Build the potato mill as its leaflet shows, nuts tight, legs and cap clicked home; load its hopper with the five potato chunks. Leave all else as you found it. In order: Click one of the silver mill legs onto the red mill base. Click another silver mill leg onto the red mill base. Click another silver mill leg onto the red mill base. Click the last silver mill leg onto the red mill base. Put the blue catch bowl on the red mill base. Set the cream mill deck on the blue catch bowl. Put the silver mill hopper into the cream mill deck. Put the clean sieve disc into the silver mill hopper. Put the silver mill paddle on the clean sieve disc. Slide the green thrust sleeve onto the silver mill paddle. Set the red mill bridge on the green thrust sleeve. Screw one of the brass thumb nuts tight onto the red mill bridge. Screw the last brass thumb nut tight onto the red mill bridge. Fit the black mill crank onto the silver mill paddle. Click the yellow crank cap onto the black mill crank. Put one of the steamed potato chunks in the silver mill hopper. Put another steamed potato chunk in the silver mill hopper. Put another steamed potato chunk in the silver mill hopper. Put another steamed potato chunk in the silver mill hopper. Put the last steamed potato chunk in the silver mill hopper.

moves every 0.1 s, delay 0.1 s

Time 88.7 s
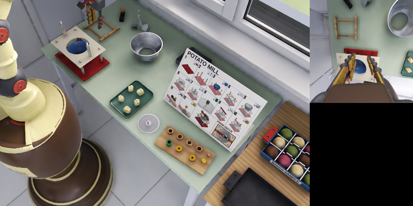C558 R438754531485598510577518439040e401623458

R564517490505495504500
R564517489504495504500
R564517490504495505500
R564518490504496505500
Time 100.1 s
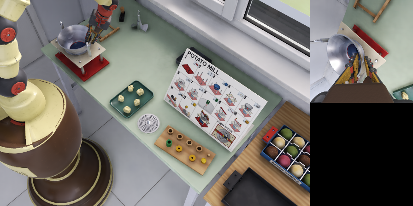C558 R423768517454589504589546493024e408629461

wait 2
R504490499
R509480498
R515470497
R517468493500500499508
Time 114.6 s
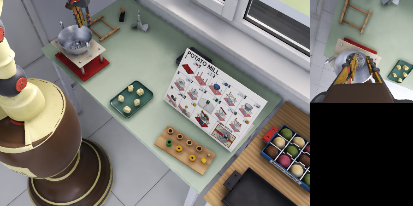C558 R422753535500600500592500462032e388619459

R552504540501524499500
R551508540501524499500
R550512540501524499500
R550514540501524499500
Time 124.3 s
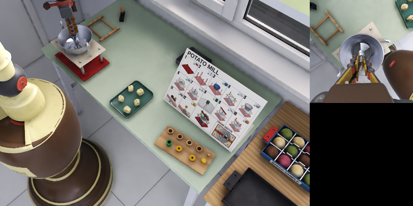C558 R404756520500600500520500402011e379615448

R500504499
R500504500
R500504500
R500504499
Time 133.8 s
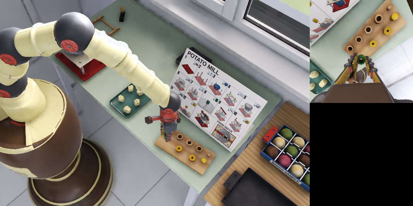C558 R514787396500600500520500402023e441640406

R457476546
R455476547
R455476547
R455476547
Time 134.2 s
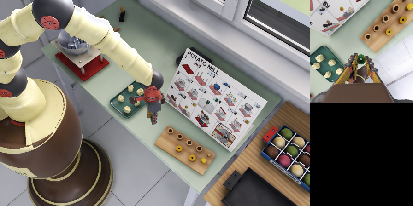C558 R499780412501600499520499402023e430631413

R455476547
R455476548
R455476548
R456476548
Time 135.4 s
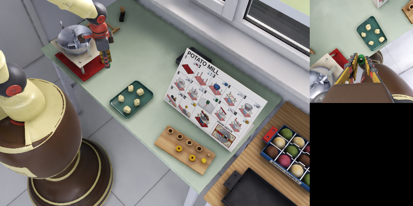C558 R445751473501600500520499402023e382611427

R456477548
R456478549
R455482550
R455486550
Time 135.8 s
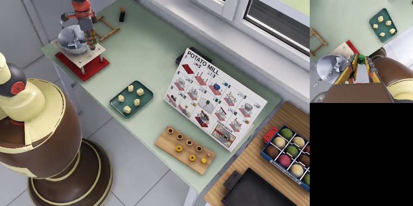C558 R427743493501600499520499402023e377609429

R455490549
R458494546
R462499541
R472503531
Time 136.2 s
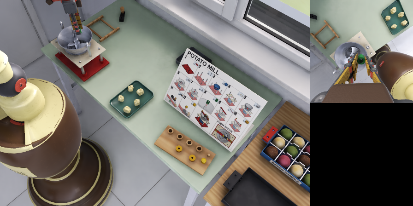C558 R410740512501600499520499402023e376610436

R482506521
R492504510
hold
R501498499501500500500
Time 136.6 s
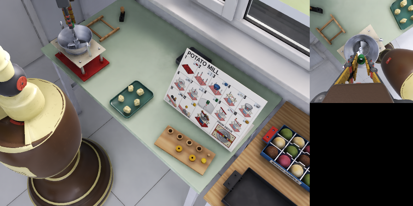C558 R403742520500600500520500402023e376611440

hold
R500499499
R500500499
R501501497
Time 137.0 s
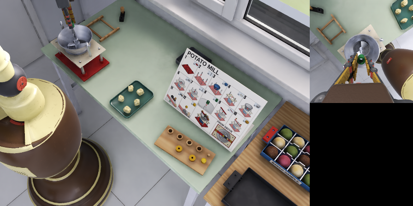C558 R403742520500600500520500402023e376611440

R501504496
R501508497
R501508498
R501504499
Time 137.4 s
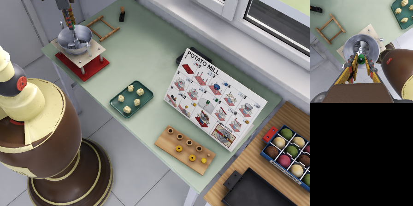C558 R403745520500600500520500402023e376612441

R500500499
hold
hold
hold
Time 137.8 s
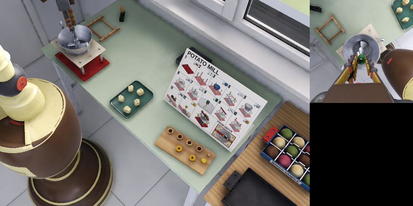C558 R403746520500600500520500402023e376612442

hold
R502499499
hold
R502498498
R501498498
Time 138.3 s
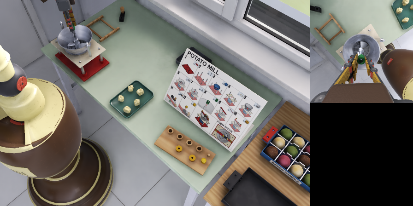C558 R404746520500600500520500402023e376612442

hold
hold
hold
R500501499
R500503499
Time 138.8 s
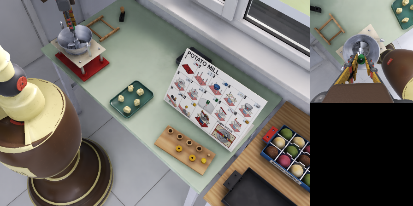C558 R404746520500600500520500402023e376612442

R500505499
R501505499
R501505499
R501504498
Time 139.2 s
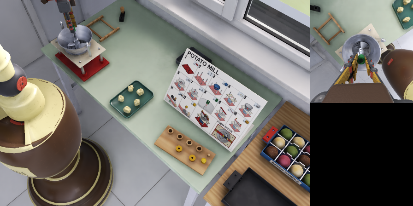C558 R404749520500600500520500402023e377613443

R500504498
R500504499
R500504499
R501504499
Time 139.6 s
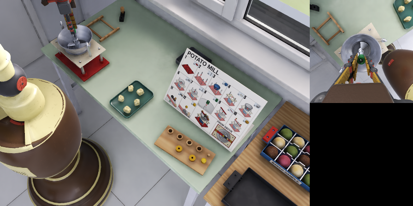C558 R404751520500600500520500402023e377613445

R501505498
R501505498
hold
hold
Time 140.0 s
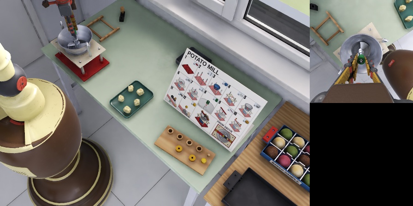C558 R404753520500600500520500402023e378614446

hold
R500508499
R500517499
R501523499
R501519499
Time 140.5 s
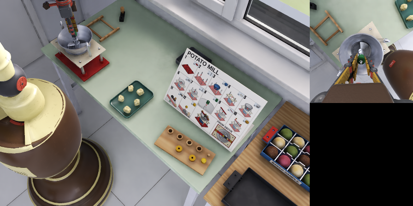C558 R404758520500600500520500402023e379616450

R500512498
hold
hold
hold
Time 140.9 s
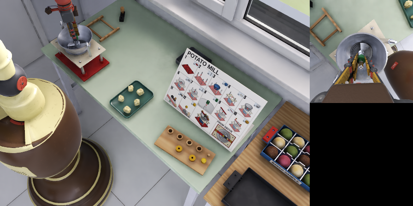C558 R404762520500600500520500402023e380617451

hold
R501499499500500500515
R501499499500500500511
hold
hold
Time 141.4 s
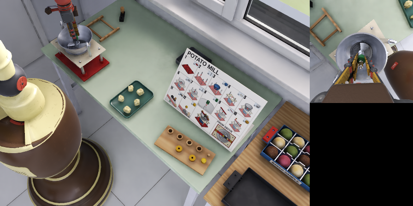C558 R404762520500600500520500402023e380617452

hold
hold
hold
R500498498
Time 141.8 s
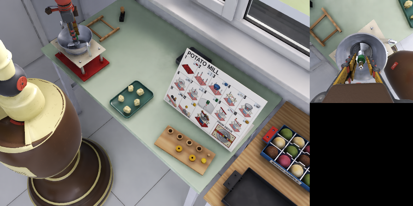C558 R404762520500600500520500402035e380617452

hold
hold
hold
R501489499
R501477499
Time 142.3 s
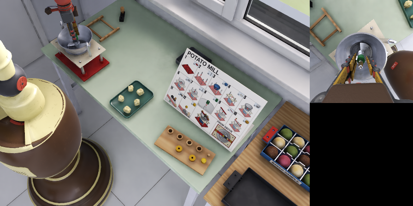C558 R404762520500600500520500402035e380617451

R501462500
R501456499500500500506
R505459499
R511470499499502500500
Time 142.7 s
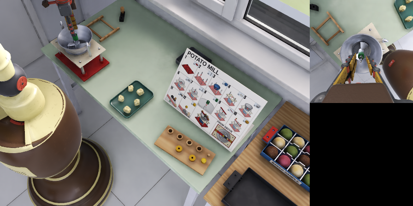C558 R404748520500600501520501402035e376612441

R523486499499504501500
R535499498499507501500
R550511497500510500500
R559516497500511499500
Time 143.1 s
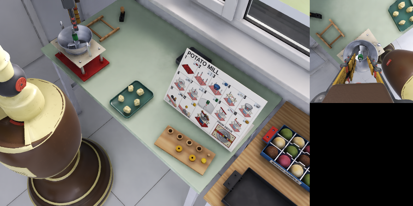C558 R414743519499600500513500401041e381613443

R563519496500512499500
R565519496500513499500
R565520496500513499500
R565520497500512499500
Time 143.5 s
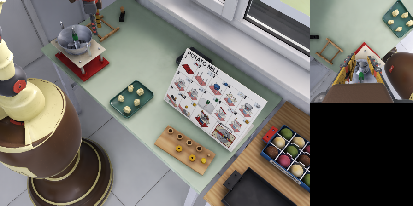C558 R440751518499600500496500400041e395619452

R565520497500512499500
R565520497500513498500
R565520496500513498500
R564520497500513498500
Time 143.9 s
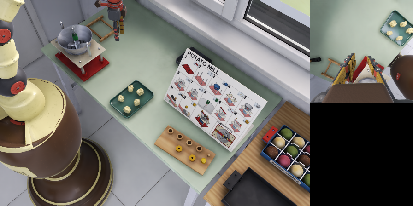C558 R466760517499600499478499402041e411628458

R565520497501512498500
R564520498501512498500
R564520497500513498500
R564520498500513498500
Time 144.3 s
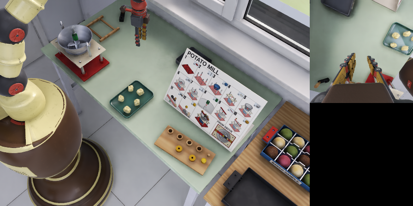C558 R489767516499600500464499407041e424637461

R564520498500513498500
R564519498500512498500
R564519498500512499500
R563519498501512499500
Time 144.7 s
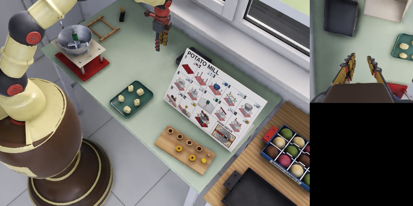C558 R515776514499600499448499415041e441653464

R558519498501512498500
R551516498501510498500
R539511499500508498500
R527507499500506498500
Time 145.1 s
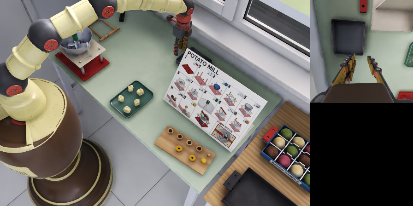C558 R539784513498600500435499424041e455673465

R513502500
hold
hold
hold
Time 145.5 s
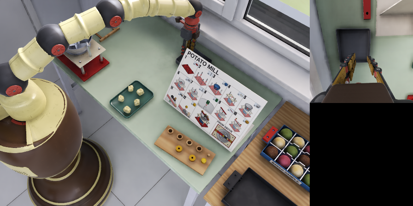C558 R547786513500600500431499428041e459681465

hold
hold
hold
R497498500
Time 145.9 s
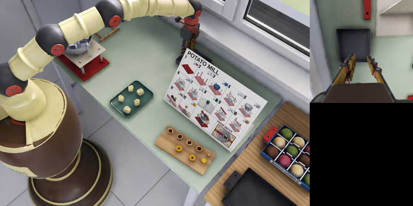C558 R547786513500600500431500428041e459681465

hold
hold
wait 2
B498497500
B495490500
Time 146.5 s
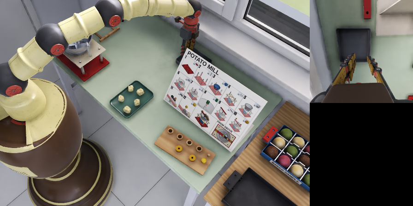C558 R546786513500600500431500427041e459681465

B492481500
B489473500
B485466500
R498498499 B482460500
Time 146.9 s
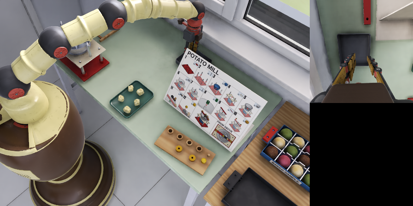C558 R553786507500600500431500428041e468682457

B479455499
B478452499
B477449499
B476448500
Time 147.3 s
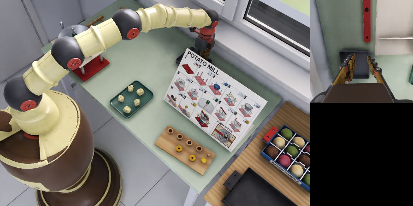C558 R567786493500600500431500428041e482681443

B476448500
B477450500
B479453499
B481458499
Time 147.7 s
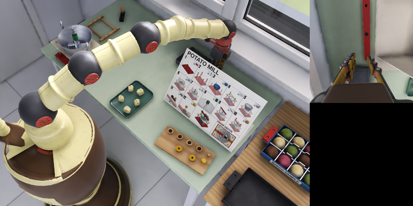C558 R583786477500600500431500428041e498681428

B484464500
B487471500
B490478500
B494487500
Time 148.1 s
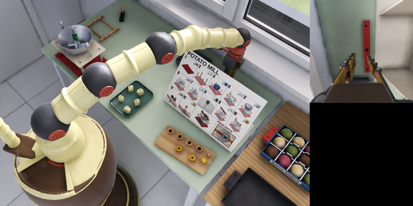C558 R594786466500600500431500428041e507681418

hold
hold
hold
hold
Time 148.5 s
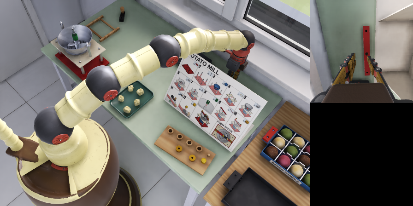C558 R595786465500600500431500428041e508681417

hold
hold
hold
hold
